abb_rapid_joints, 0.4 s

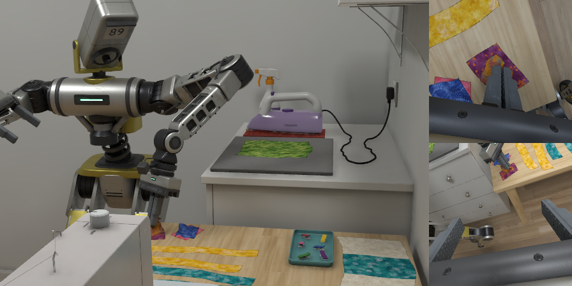R joints 69 33 -40 96 -72 87 -25, 442 -47 1011, -9 79 -60, 99 0 -15, 110. L joints -50 122 26 113 -84 38 10, 439 290 778, 26 -18 -95, -55 -83 0, 2. Torso joints 287. Camera 1772 740 1295, -95 -20 -22, -20 98 -2
T_ROB_R: MoveAbsJ [69.2,32.6,-39.9,95.5,-71.5,87.5,-24.6], vmax, fine, tool0;
T_ROB_R: g_MoveTo 110.0;
T_ROB_L: MoveAbsJ [-50.1,122.2,25.7,113.1,-84.2,38.1,9.9], vmax, fine, tool0;
T_ROB_L: g_MoveTo 1.8;
Set_torso [286.6];

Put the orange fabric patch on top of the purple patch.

T_ROB_R: MoveAbsJ [69.2,32.5,-39.9,95.5,-71.5,87.5,-24.6], vmax, fine, tool0;
T_ROB_L: MoveAbsJ [-54.3,123.8,25.1,111.9,-87.0,34.0,11.9], vmax, fine, tool0;
T_ROB_L: g_MoveTo 2.9;
